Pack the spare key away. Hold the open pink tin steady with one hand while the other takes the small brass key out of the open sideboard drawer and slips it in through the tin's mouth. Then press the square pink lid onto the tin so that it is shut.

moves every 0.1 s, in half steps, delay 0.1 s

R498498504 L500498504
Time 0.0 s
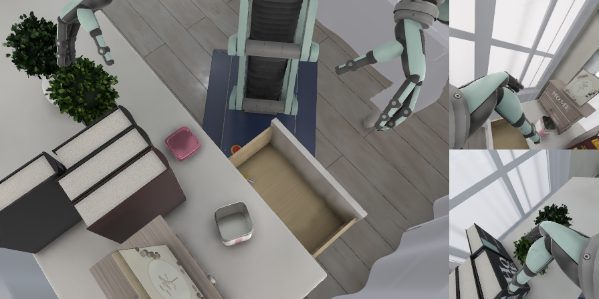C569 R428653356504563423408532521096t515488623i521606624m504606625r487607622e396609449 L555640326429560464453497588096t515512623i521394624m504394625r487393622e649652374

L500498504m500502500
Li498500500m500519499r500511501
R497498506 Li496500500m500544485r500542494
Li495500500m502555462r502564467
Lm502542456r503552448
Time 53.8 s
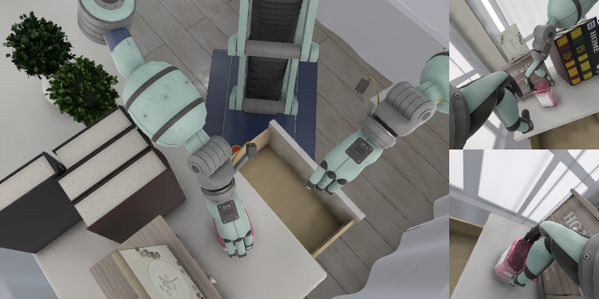C569 R503703282501600501533501406086t515496624i521598626m503597625r487597622e445630370 L542681302469594483566534567019t517477606i517429608m506456574r490460566e646643371

Rr500504500
hold
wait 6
R499494506
R499476506
R499456508498500500500
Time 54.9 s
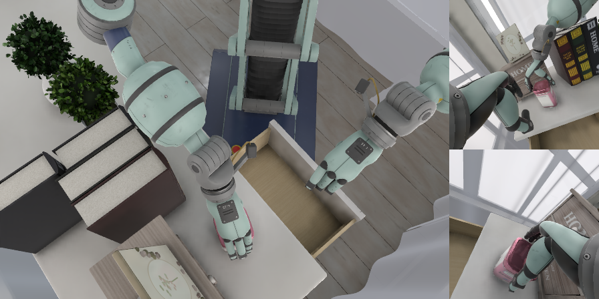C569 R502702282501600501533501406096t515490623i521604625m504604625r487605622e445630370 L542681302469594483566534567019t517477606i517429608m506456574r490460566e646643371

R498438516494500499500
R491432529485502496500
R485436546477502492500
R480446558473500491500
R480452562471500489500
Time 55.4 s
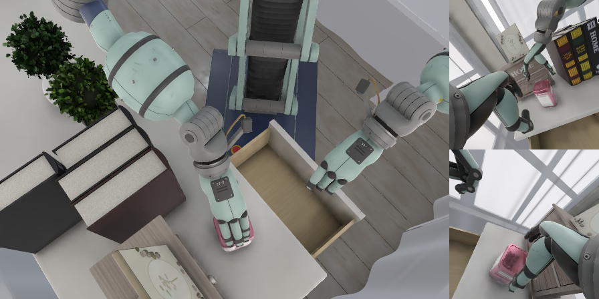C569 R500687288504599488532488406096t515490623i521604625m504604625r487605622e437621375 L543681302469594483566534567019t517477606i517429608m506456574r490460566e646643371

R484458558473500491500
R487468546477500492500
R491476533485500494500
R496488521494498497500
R501496510498498500500
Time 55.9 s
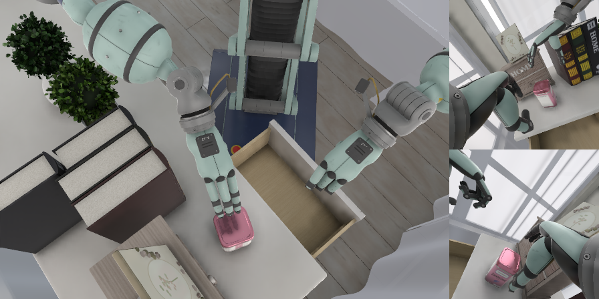C569 R497678299512594468530466411096t515490623i521604625m504604625r487605622e420622387 L542681302469594483566534567019t517477606i517429608m506456574r490460566e646643371

hold
hold
hold
hold
hold
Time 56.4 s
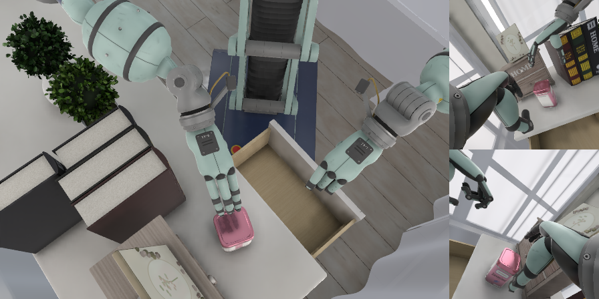C569 R497678299511594468531466411096t515490623i521604625m504604625r487605622e419623388 L542681302469594483566534567019t517477606i517429608m506456574r490460566e646643371

R500500504
hold
hold
hold
hold
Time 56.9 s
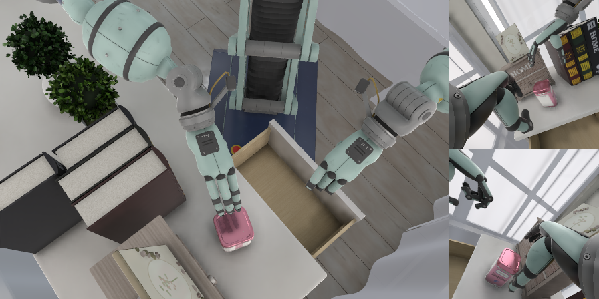C569 R497678299511594468531466411096t515490623i521604625m504604625r487605622e419623388 L542681302469594483566534567019t517477606i517429608m506456574r490460566e646643371

done
